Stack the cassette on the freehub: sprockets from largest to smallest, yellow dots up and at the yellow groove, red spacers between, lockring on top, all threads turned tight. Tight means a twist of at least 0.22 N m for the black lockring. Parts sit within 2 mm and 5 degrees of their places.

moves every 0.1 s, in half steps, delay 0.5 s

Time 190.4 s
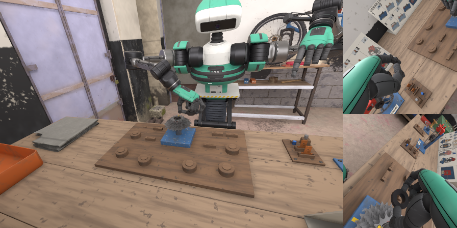C525 R512573397499600500598501480019t517523606i517570608m507545563r490542556l478542551e448521471 L609535387500600500568500573000t533422594i529390622m506460564r490462559l478463554e685524450

R485496502500462500500
R486498500500462500500
R486498500500462500500
R485500502502462501500
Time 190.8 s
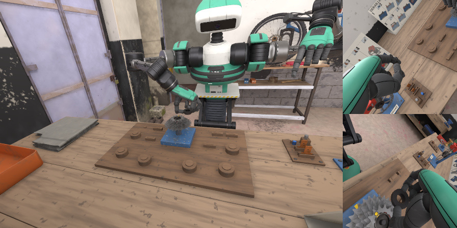C525 R509572398500600500600500508019t517523606i517570608m507545563r490542556l478542551e450521467 L609535387500600500568500573000t533422594i529390622m506460564r490462559l478463554e685524450

R486500503501462503500e518494479
R486500503499462502500e518492479
R485500502500462500500
R485500502500462500500
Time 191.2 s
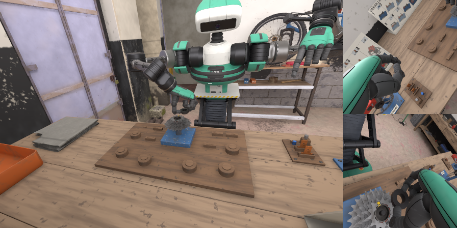C525 R506571398500600500594500534019t517523606i517570608m507545563r490542556l478542551e454522462 L609535387500600500568500573000t533422594i529390622m506460564r490462559l478463554e685524450

R486504503502462501500
R487504501502464501500
R487506501500468500500
R490506501499474502500
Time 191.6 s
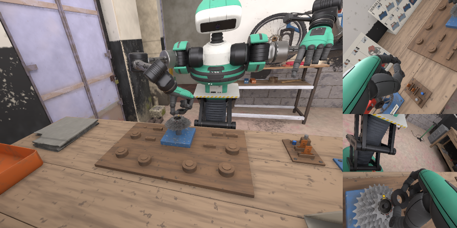C525 R503572398499600500581501558019t517523606i517570608m507545563r490542556l478542551e457522458 L609535387499600501568500573000t533422594i529390622m506460564r490462559l478463554e685524450

R492506502499478502500
R494508501500484500500
R496510502500490500500
R497508501502494501500e504496498
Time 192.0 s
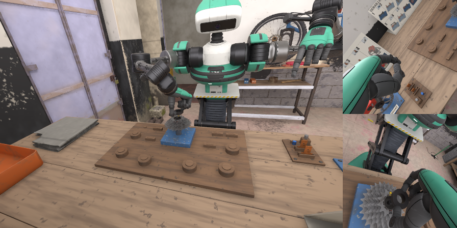C525 R500572399500600500564500577019t517523606i517570608m507545563r490542556l478542551e461523454 L609535387499600500568500573000t533422594i529390622m506460564r490462559l478463554e685524450

hold
hold
hold
hold
